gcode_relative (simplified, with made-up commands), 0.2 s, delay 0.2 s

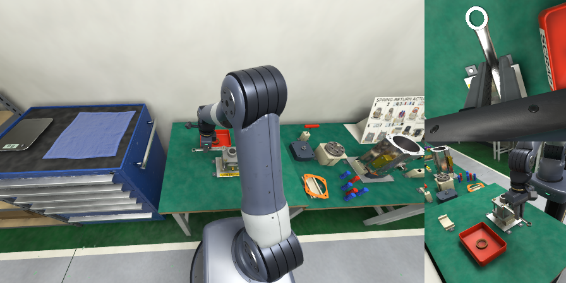R 490 159 133, 0 7 -100, 100 -2 0, 12. Base. Head -3 50. Camera 18 150 753, 64 -3 -77, -5 -100 0

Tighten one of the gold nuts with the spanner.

G91 G1 X27.2 Y-16.2 Z0.1 A-0.2 B-0.1 C-19.5 S0.0
